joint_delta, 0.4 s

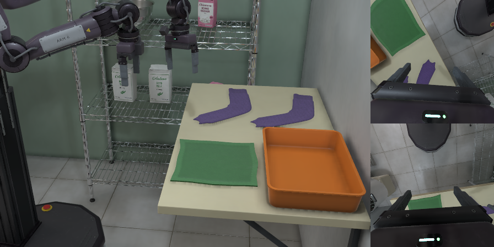R joints 11 -6 -32 96 3 -109 30, 444 2 1029, 0 0 -100, 0 100 0, 110. L joints 84 29 -107 70 -61 3 13, 581 164 1010, 8 -11 -99, -87 49 -12, 110. Torso joints 931. Base. Camera 893 -1266 1531, -18 87 -45, 98 21 0

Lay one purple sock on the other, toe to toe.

R500500500501500500500500 L572486392453487592554500
